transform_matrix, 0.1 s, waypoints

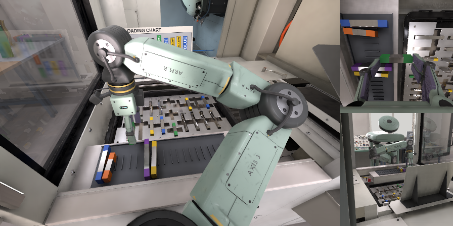R 548 64 215, -1 0 -100, 100 0 -1, 76. Base. Head -8 41. Camera 240 -11 541, 75 -10 -66, -14 -99 0
matrix: -0.003 1.000 -0.009 0.548 1.000 0.003 0.004 0.064 0.004 -0.009 -1.000 0.215; gripper: 0.076
base: 0.000 0.000 0.000
head: -0.137 0.718

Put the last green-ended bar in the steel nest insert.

matrix: -0.005 1.000 0.001 0.638 1.000 0.005 0.004 0.020 0.004 0.001 -1.000 0.198; gripper: 0.067
base: 0.000 0.000 -0.001
head: -0.126 0.714
